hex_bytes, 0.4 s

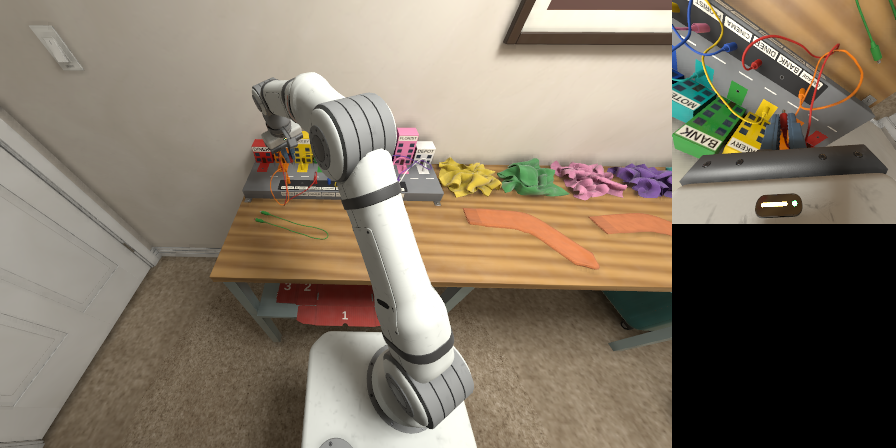R -157 431 668, 3 95 30, -81 20 -56, 11. Base. Camera 578, 0 76 65, 100 0 0

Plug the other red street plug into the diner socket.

3F1A7387C7644BEB3AFFB800800800
